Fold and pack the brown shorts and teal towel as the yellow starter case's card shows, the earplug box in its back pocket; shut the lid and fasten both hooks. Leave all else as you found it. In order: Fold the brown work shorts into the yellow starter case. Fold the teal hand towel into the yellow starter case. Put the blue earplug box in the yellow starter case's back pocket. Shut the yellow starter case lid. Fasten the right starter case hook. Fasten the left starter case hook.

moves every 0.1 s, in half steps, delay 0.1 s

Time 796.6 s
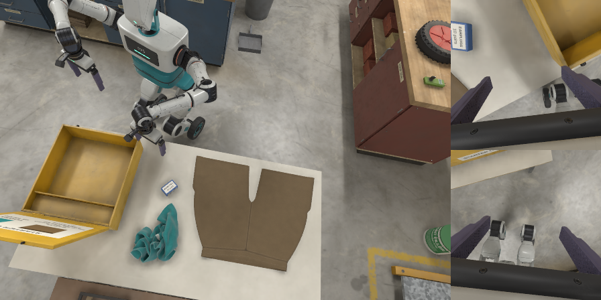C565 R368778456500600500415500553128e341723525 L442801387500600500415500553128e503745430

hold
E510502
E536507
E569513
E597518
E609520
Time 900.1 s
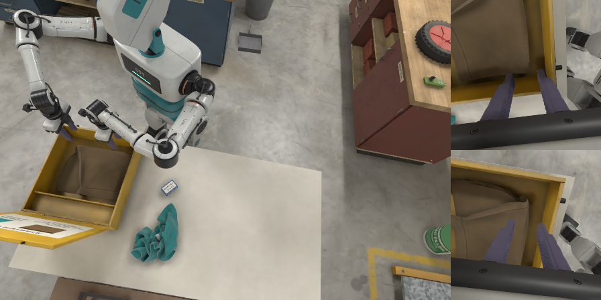C565 R355793394500600500516500599042e334708464 L405792386500600500515500599043e469724345

L524500475500478500500
L528500471500474500500
L532500467500472500500e543494488
L534502466500470500500e544494489
L531502466500470500500
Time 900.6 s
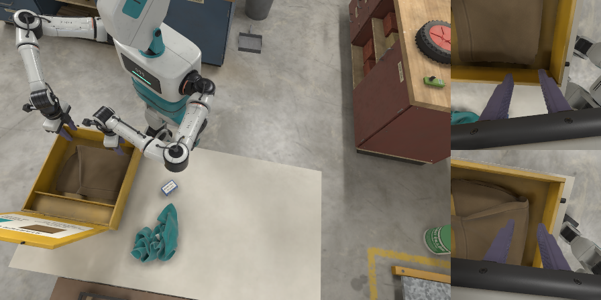C565 R356793394500600500516500599042e334708464 L412792379499600500494500600047e479724342

L531502466500470497500
L531502466500470497500
L532502467500470500500
L532502467500470500500
L531502469500470500500
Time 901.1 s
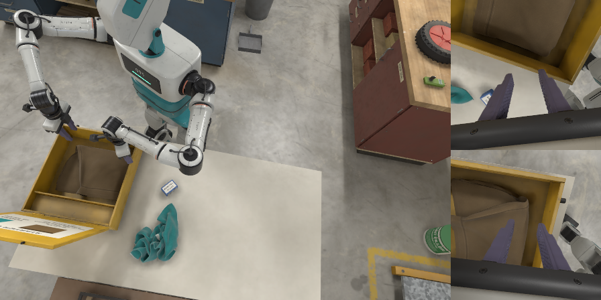C565 R355793394500600500516500599042e334708464 L421793369500600500465499594047e491724340

L528504469500470500500
L528504469500470500500
L529502470499470499500
L529502470499470499500e537496501
L528504469500470500500e538496503
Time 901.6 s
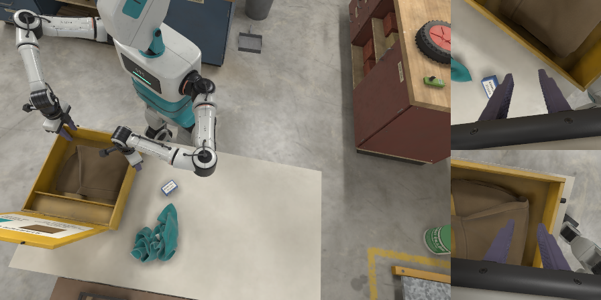C565 R356793394500600500516500599042e334708464 L430794360500600500439500579047e503725339

L528504469500470500500
L527504470500470500500
L527504470500470500500
L527504470500470500500
L528506471499470499500
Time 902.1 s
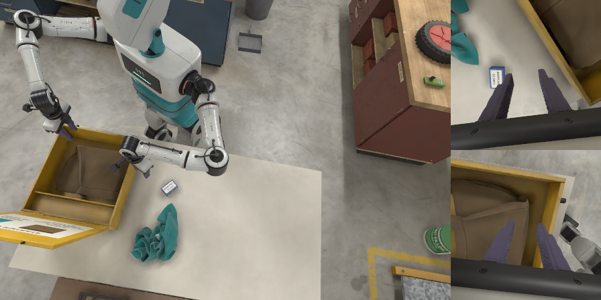C565 R356793394500600500516500599042e334708464 L438795352499600500419499558047e513725341

L527508473499470499500
L525510471500470500500
L525514471500470500500
L524516473500470500500
L524516473500470500500
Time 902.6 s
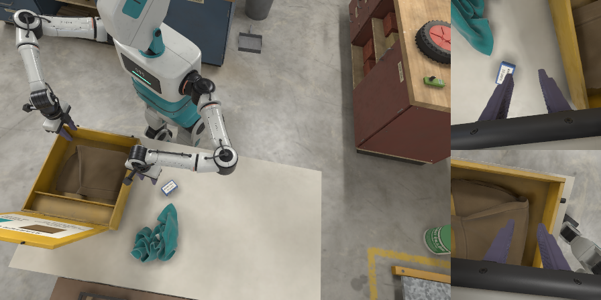C565 R356793394500600500516500599042e334708464 L445797344499600500405500532047e521727342

L524516473500470500500
L525518474500470500500
L525520474500470500500
L524522473500470500500e518498508
L524522473500468500500e517502506
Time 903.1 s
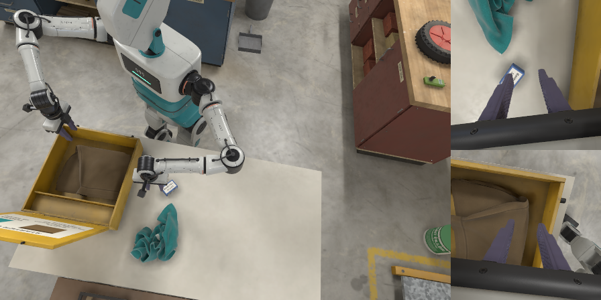C565 R356793394500600500516500599042e334708464 L452802337499600500400499503047e527730344

L521522475500470500500e517508506
L522526474500470500500e514506506
L522526474499470499500
L521526475499470499500
L521526475500470500500
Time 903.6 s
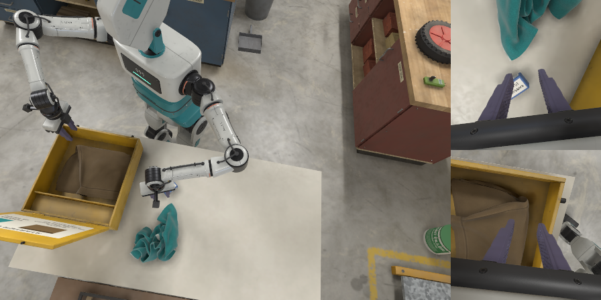C565 R356793394500600500516500599042e334708464 L458809329500600500404500473047e531731346

L518524478499474501500
L516522482499478501500
L512516486500482500500
L507510490500488500500
L504506496500494500500
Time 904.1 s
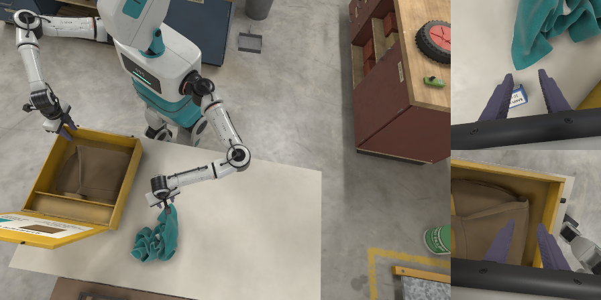C565 R356793394500600500516500599042e334708464 L463815324500600500413500451047e533733347

L501502499
hold
hold
hold
L500504500
L500512500500502500500
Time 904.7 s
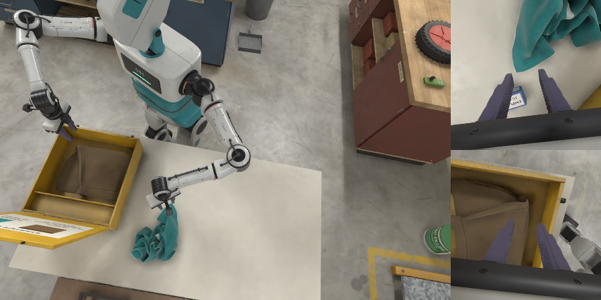C565 R356793394500600500516500599042e334708464 L463816323500600500414500449047e533733347

L501520499500504500500
L502524496500504500500
L502528496500504500500
L502532496500506500500
L500534494500506500500
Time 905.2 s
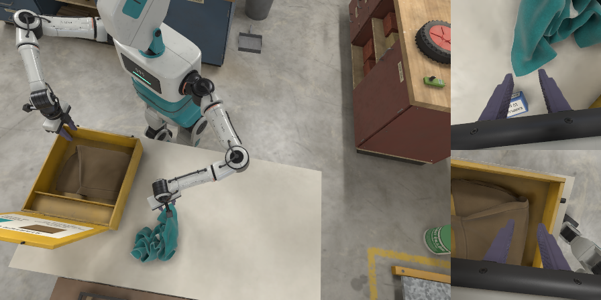C565 R356793394500600500516500599042e334708464 L464823322500600500412500452047e532735347

L502534496500506500500
L502530496
L502526496500504500500
L500520497
L501514499500502500500
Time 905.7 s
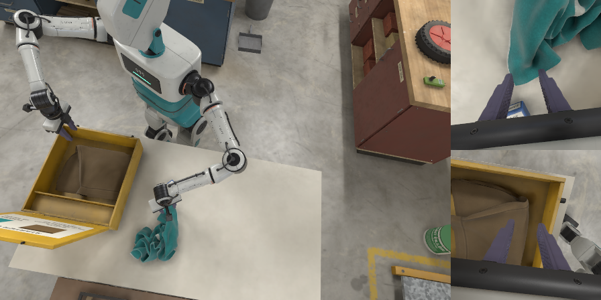C565 R356793394500600500516500599042e334708464 L464831321500600500410500456047e530738346

hold
L500502500
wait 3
L500502500
L500504500
L500506500
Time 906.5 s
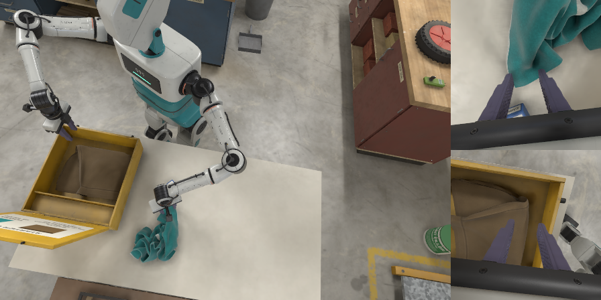C565 R356793394500600500516500599042e334708464 L464833321500600500410500457047e530738346

L500506500
L500506500
L501506499
L501506499
L500506500
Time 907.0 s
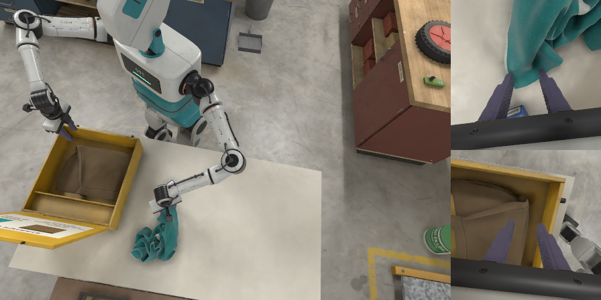C565 R356793394500600500516500599042e334708464 L464834321500600500410500457047e530739346

L499506501
L500506500
L500506500
hold
hold
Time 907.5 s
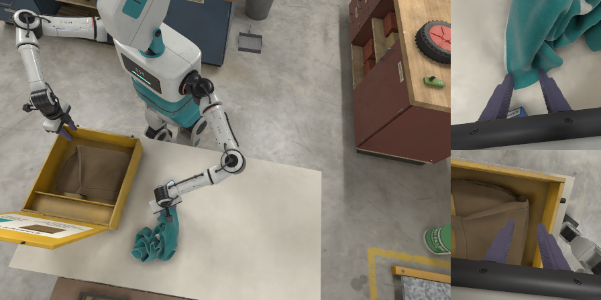C565 R356792394500600500516500599042e334708464 L464835321500600500410500457046e529739346

hold
hold
L501504501
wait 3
L500504500500500500490
L500504500500500500490
L501504501501500499490
hold
L500504500500500500490
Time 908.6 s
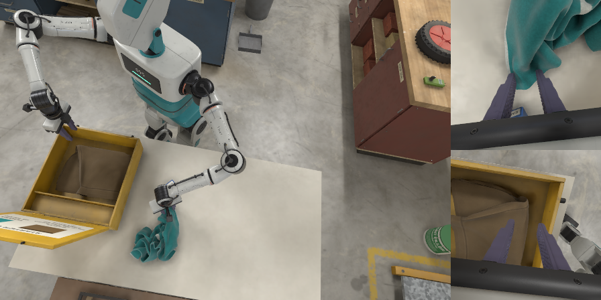C565 R356793394500600500516500599042e334708464 L464835321500600500410500457037e529739346

L500504500500500500490
L501504501501500499490
L501504501501500499490
L501502501500500500491
L501504501500500500491
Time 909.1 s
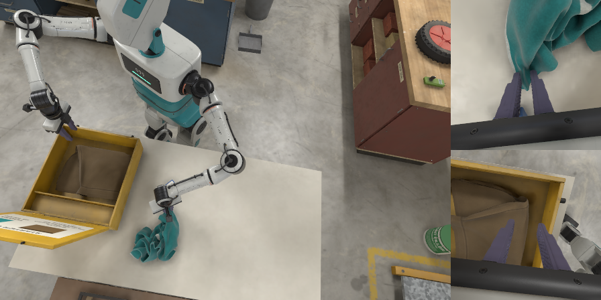C565 R356793394500600500516500599042e334708464 L464836321500600500410500457009e529740346

hold
hold
hold
hold
hold
hold
L500506500
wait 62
L500500500
hold
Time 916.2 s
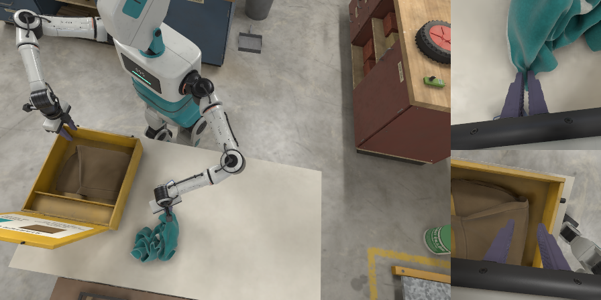C565 R356792394500600500516500599042e334708464 L464836321500600500410500457008e529740346

L500502500500500500495
hold
L500500500
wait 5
L500502500500500500508
hold
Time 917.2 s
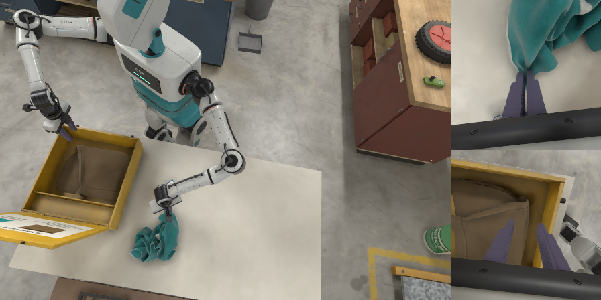C565 R356793394500600500516500599042e334708464 L464835321500600500410500457005e529739346

hold
L500500500
hold
hold
L500502500500500500490
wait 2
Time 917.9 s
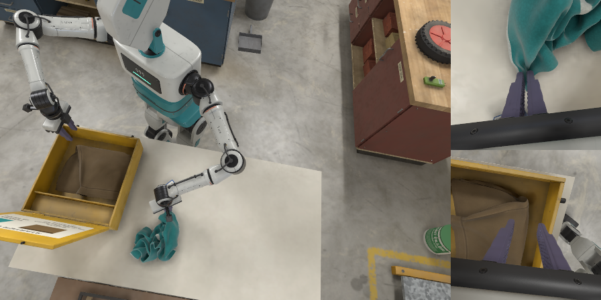C565 R356793394500600500516500599042e334708464 L464835321500600499410500457005e529739346

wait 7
R500500500500500500516 L500494500
L500486497501502501500
R499498501 L500472497501504501500
R499496501 L500458497500504500500
R500494500 L499446496500506500500
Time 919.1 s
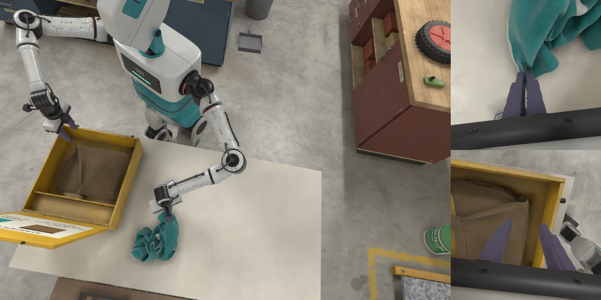C565 R355792394500600500516500599058e334708464 L464832321500600500409500458005e530739346

R500494500 L499442496501506499500
R499494499 L499440496501506499500
R499494499 L499438496500506500500
R500494500 L499438493500506500500
R503492500501500499500 L499440493500508500500
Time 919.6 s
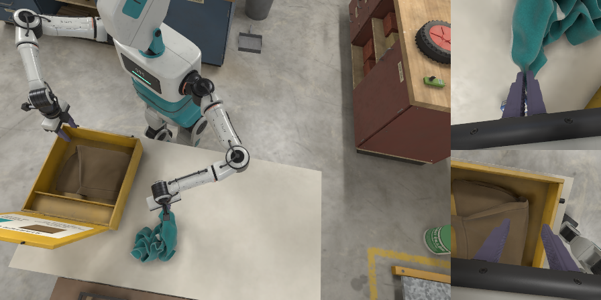C565 R355791394500600500516500599058e334707464 L464816320500600500407500463005e533734347

R503492500500500494500 L499440493497514500500
R504492499498500489500e497504506 L499440493493520498500e501476501
R504492499498500489500e494508511 L498438491492524497500
R504492499498500489500e492510512 L499436490492526497500
R506492497499500487500 L498436489490524498500
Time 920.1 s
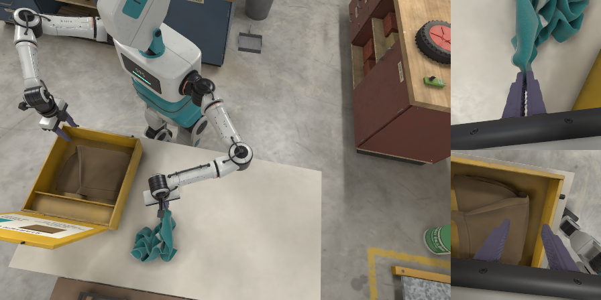C565 R356788394506600499516500599058e333708466 L463799317500600496403499477005e534729347

R509492498499500487500 L498436489490524498500
R509492498498500489500 L498436489490524498500
R507490496496500487500 L498438489492524497500
R507490496496500487500 L498438489492526497500
R509490498498500489500 L498438489490526498500
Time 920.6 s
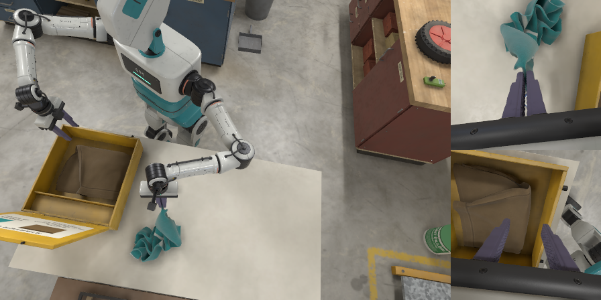C565 R358786393518598497516500599058e331710468 L463781314500599487400500501005e534724348

R509490498499500487500 L498438491490524498500
R510488496499500487500 L498440491490524498500
R510490496498500489500 L496444493490524498500
R507490496498502489500 L496444493490524498500
R507488496496502487500 L499446493490524495500e496480501
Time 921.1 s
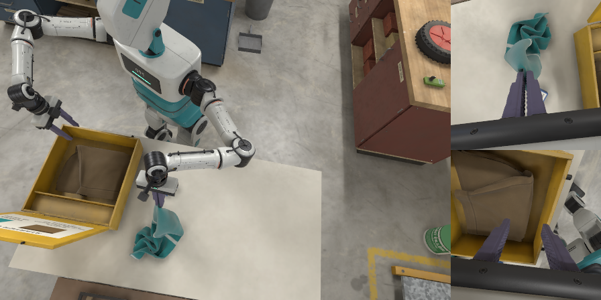C565 R361783392530595495516500599058e330712470 L462764312497598478403502524005e533720348

R509488498498502486500 L500446494488522492500e493476501
R509488498498504486500 L499448496486522491500e489478500
R509488495496506487500 L499450496486522491500
R509488495496504487500 L499450496488522490500
R509486495495504486500 L499450496488522490500
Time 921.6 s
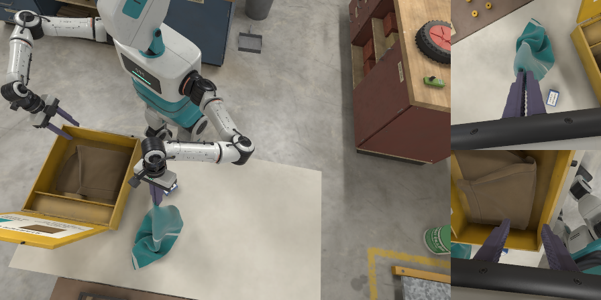C565 R363780391541591492519500598058e329715472 L462749310497595468411513544005e531715348

R509486495496506484500 L497452494486520491500
R510486496498504486500 L497452494486520491500
R510486496496504487500 L497452497486522491500e498474507
R509488495496504487500 L497456497489520491500e501468510
R506492497498502491500 L499474499493512495500e501480507
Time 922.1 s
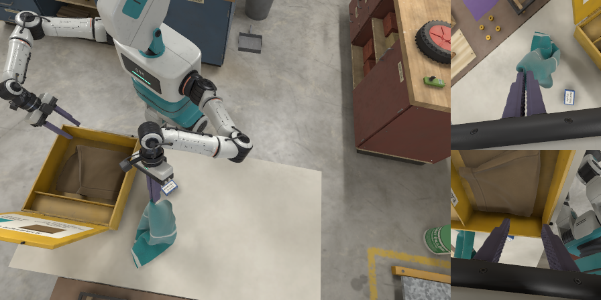C565 R365776390553584487524501597058e328718474 L461735309498590457424527559005e529709349

L499492499
hold
hold
hold
hold
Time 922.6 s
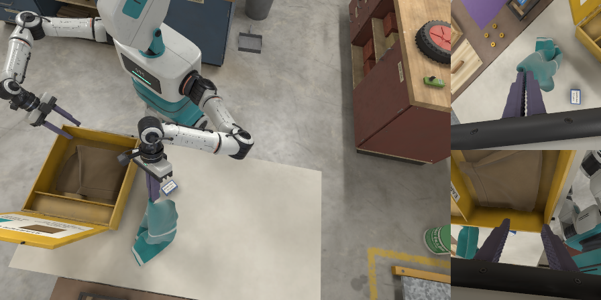C565 R366775389556582485524501597058e328718475 L461732309497589454427530562005e529707349

hold
R504494499497504494500 L499478499493510495500e500486506
R509488498496506490500 L497454497486520491500e501474510
R510486496496506487500 L496448498486522491500e498474510
R512486495496504484500 L494454497486522491500
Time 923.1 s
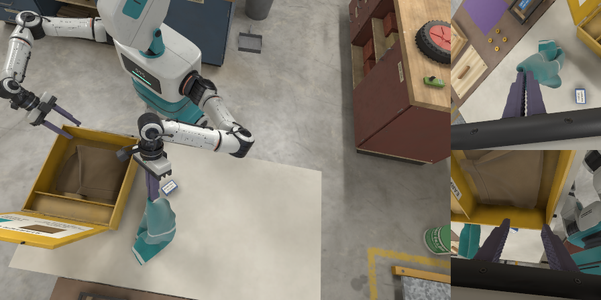C565 R367773389558579483527501596058e327719476 L461727308497587450433535565005e529704350

R510486493496504484500 L496456496486522491500
R510484493496504487500 L496454496486522491500
R512484495496506487500 L496454498486522491500
R512484495498506486500 L496456498485520490500
R510484493496504484500 L494456497485520490500
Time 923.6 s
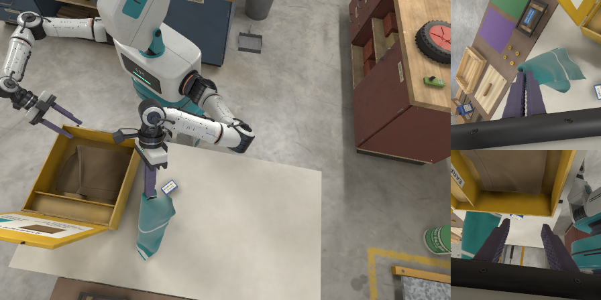C565 R370769388568570477531501595058e327722478 L460714307492580441451549573004e528700352

R512484492494504484500 L493458498485520490500
R512484492494506484500 L496454498483516488500e501476513
R514480492494506484500 L496450501482514487500e502466520
R516480491492506483500 L497448506484514485500e497470517
R515480489492506483500 L497450506484514485500e494478511
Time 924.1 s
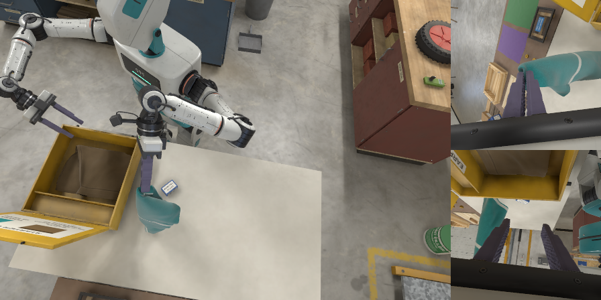C565 R374764385576558470536500593058e326725480 L458701307490572431470564571004e528694355

R515478489492506483500 L494450505482516487500e495480510
R516478491492506483500 L494450508481514485500
R517480489492506483500 L495454513481514485500
R516480488492506483500 L494458514482514487500
R517480489492506483500 L492464512482514487500
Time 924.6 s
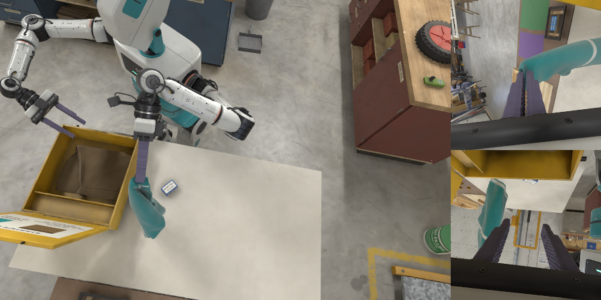C565 R378759382582542462542501591058e326729483 L457688309490561421490578562004e526689358

R516480491492506483500e498510507 L492470515484514485500
R513484491494504484500 L491480517485514487500
R513484491493504487500 L491488519488512490500
R513486491495504491500 L491496525492506494500
R513488493497502494500 L487498533
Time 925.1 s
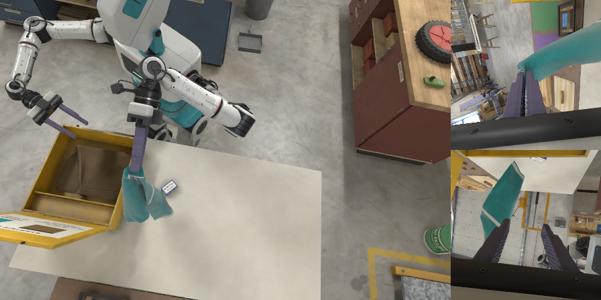C565 R382754380586527456546500589058e325733485 L454681314486551415507586550004e527687359

R513488493499502496500 L484500542
R512490492499502496500 L483500549e487476512
R513490493497502497500 L482500555
R512490495496502496500 L481500562
R510490493 L478500567e480464529
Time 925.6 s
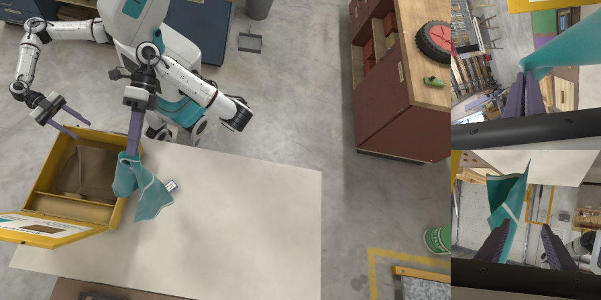C565 R386751378586522454548500588058e326734484 L450681326486549414508587549004e523682362

R510492493499502496500 L475500570e483458538
R510492496499502496500 L478500567e478464532
R507494496 L481500559
R506496495499500499500 L486500543
R504498496 L490500531
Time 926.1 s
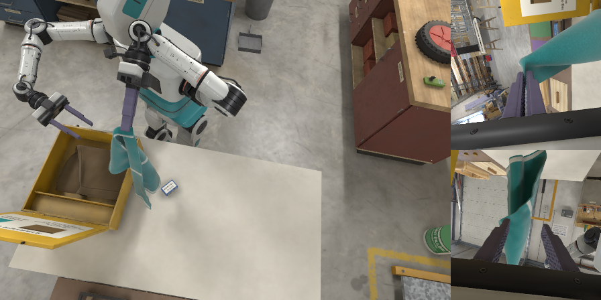C565 R389748376586519452549499587058e326734483 L444681344486549414508587549004e517672369

L495500515
Le501494507
hold
L500500500
hold
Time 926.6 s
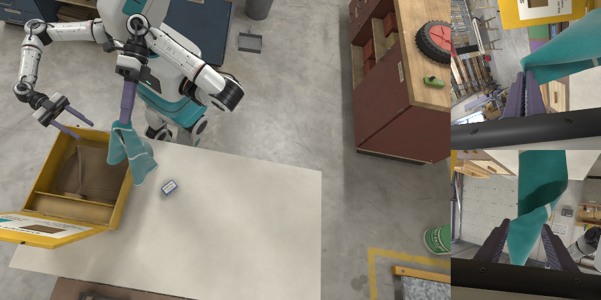C565 R389748376586518452549500587058e326735483 L443681348486550414508587549004e515670372

hold
hold
hold
E508497
E532489
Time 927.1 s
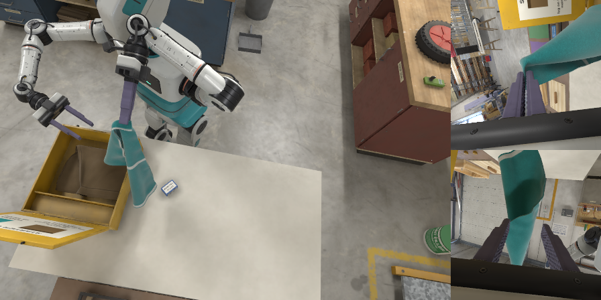C565 R389748376586518452549500587058e326735483 L443681348486550414508587549004e515670372

E564477
E593468
E606463
E600466
E575474
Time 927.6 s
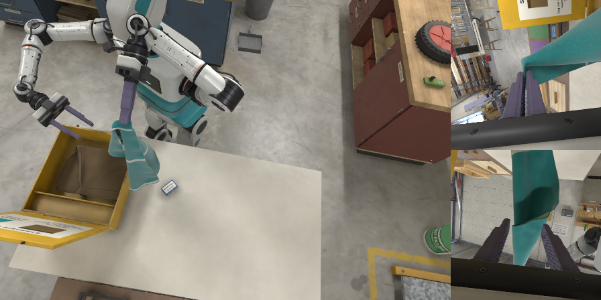C565 R389748376586518452549500587058e326735483 L443681348486550414508587549004e515670372

hold
hold
hold
hold
hold
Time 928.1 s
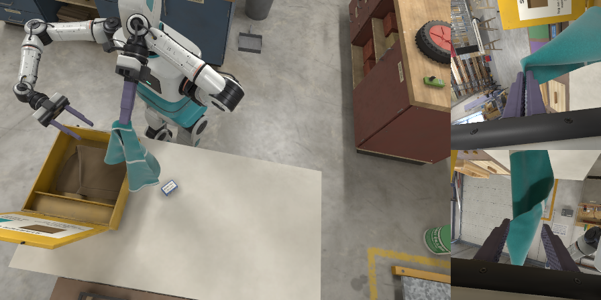C565 R389748376586518452549500587058e326735483 L443681348486550414508587549004e515670372

hold
hold
hold
hold
hold
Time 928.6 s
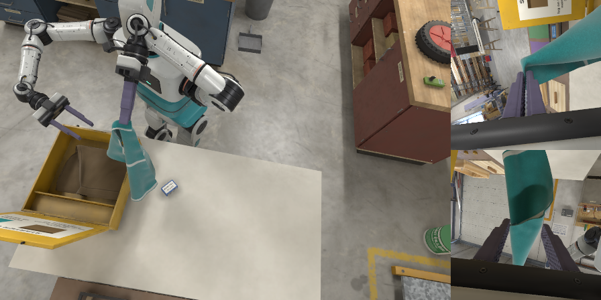C565 R389748376586518452549500587058e326735483 L443681348486550414508587549004e515670372

hold
hold
hold
hold
hold
